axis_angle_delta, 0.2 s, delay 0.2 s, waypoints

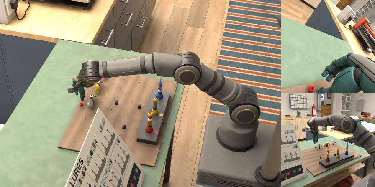R 650 25 65, 0 0 -100, 64 -77 0, 23, tips 12 21 105, 20 57 106, 5 57 106. Base. Camera 171 1218 1232, 15 -72 -67, -97 -23 3

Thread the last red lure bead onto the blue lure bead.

position: -0.1 0.0 -3.5; gripper: 2.3; thumb: 0.0 -0.1 0.0; middle: 0.0 0.0 0.0
base: 0.0 0.0 0.0
